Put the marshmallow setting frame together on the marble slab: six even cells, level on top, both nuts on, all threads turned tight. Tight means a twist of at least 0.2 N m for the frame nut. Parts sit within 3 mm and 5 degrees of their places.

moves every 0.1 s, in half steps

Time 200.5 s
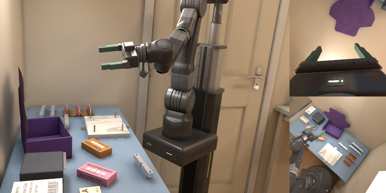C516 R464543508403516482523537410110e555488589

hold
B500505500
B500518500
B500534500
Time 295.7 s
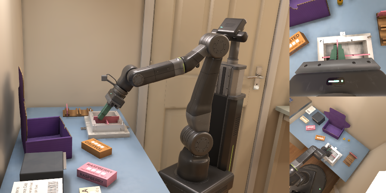C516 R460613540446582484472500596003e576528559

R500520500
R498500500500500500500
R498500500501500496500
hold
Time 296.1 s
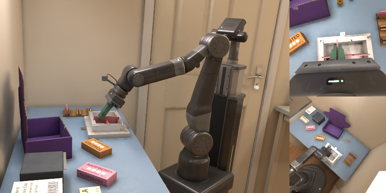C516 R460613540446583484472501596003e576528559

R500500498
hold
hold
hold
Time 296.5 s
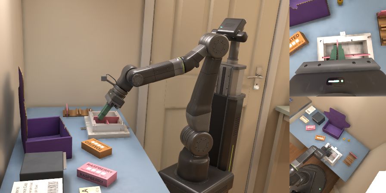C516 R460613540447583484472501596003e576528559

R502498500502500498500
R502496500503500496500
R502496500501500494500
R502498498501500494500
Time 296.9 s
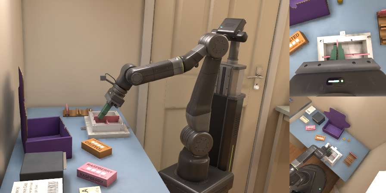C516 R460612540449585485472500596003e575528559

R502502500
R500504500
R500504500
R500504498
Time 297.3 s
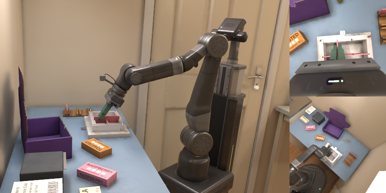C516 R460613540450585485472500596003e575528559

R500508498
R500512498
R500516498
R500520498500500498500
R500500500
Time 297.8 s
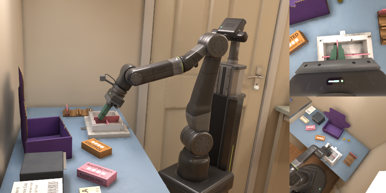C516 R460613540450585485472500596003e574528559

hold
R500498500500500502500
hold
hold
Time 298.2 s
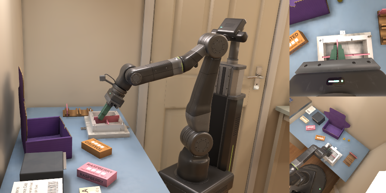C516 R460613540450585485472500596003e575528559

hold
hold
R502496498
R502496498500500502500
R500496500499500504500
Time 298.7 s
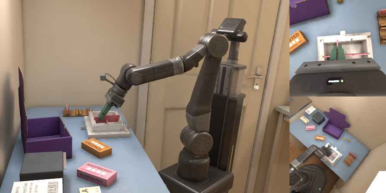C516 R460612540449585485472500596003e575528559

R500500500
R502502500
R502504500
R500504498
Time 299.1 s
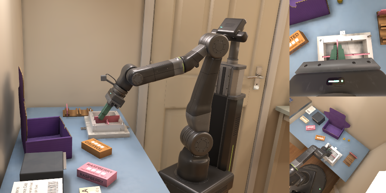C516 R460613540448584485472500596003e576528559

R500506498
R500508498
R500512500
R500516500498500500500
R500520500
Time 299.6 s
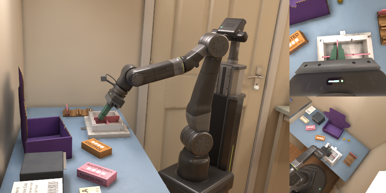C516 R460613540448584484472500596003e575528559

R500500500
hold
hold
hold
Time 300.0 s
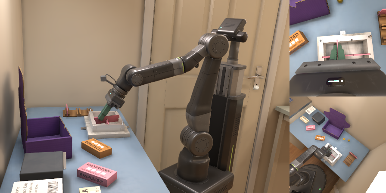C516 R460613540448584484472501596003e575528559

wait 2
R500498500500500502500
R500494500499500504500
R500492500499500508500
R500494498496500510500
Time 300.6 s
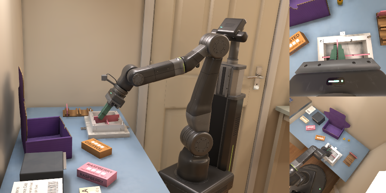C516 R460612540446582484472500596003e577528560

R500498498497500508500
R500504500499500504500
hold
R500504498
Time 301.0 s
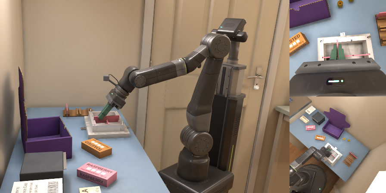C516 R460613540443580483472500596003e578529560

R500506498
R500508500
R500510500
R500510500
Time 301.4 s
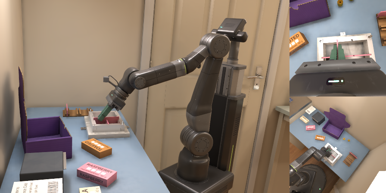C516 R460614540443580483472500596003e577528560

R502510500
R502510500
R500508500
hold
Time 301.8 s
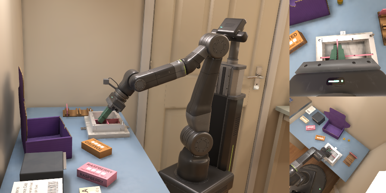C516 R460616540443580483472500596003e576528559

hold
R500500498500500500513
hold
R502500500
hold
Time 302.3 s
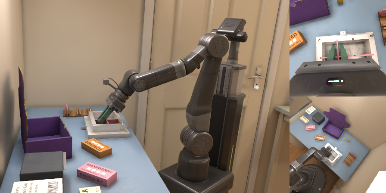C516 R460617540443580483472500596016e576528559

hold
hold
R500488500
R500474500500500500508
R498452502
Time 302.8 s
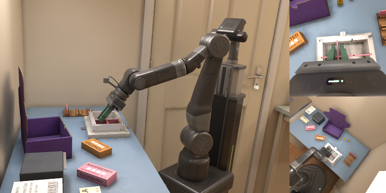C516 R460614540443580483472500596016e577528560

R495438505500504500500
R486438514500514500500
R474450524500524500500
R460470536500534498500
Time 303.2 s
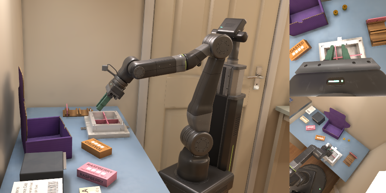C516 R457601543441580488481501598024e579529560

R452488545500542498500
R447498550500546498500
R447500552500548498500
R447500552500548498500
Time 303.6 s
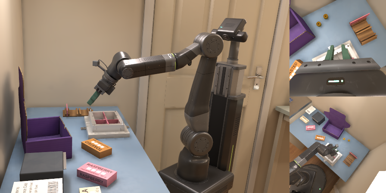C516 R446600554443582508515501599024e568528557

R449498552500548498500
R449500552500550498500
R449500552500550498500
R451500551500548500500
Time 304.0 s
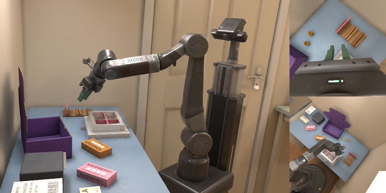C516 R434600566451583528550500586024e551530553

R453500551500548500500
R453498551500548498500
R452500549500548498500
R453502549498548500500
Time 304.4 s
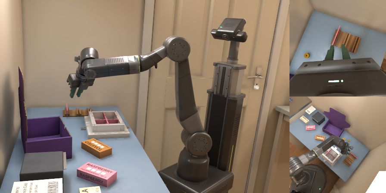C516 R423600577466584543578500563024e533535552

R456504548498548500500
R461510542500542500500
R466516533500534500500
R478512523500524500500
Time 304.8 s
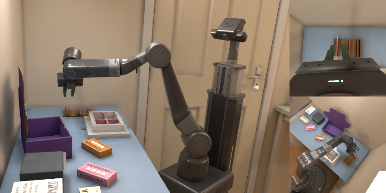C516 R414603586482584550594500535024e516543552

R490508515500514500500
R497502506500506500500
hold
hold
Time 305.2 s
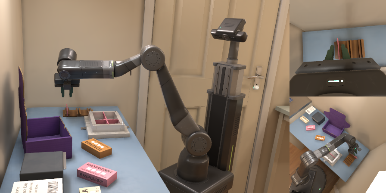C516 R412604588485585551596500528024e512545552

hold
hold
hold
R504498501
R504496501
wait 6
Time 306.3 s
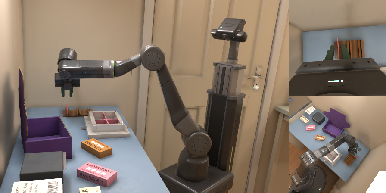C516 R412604588485585551596500528024e512545552

R501512506
R498528512502500502500
R497544518
R497550520502502502500
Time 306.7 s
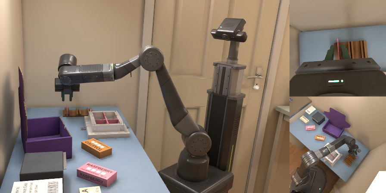C516 R412611591485584552596500528024e511546553

R497548518
R498540510502500500500
R501528506
R502516502
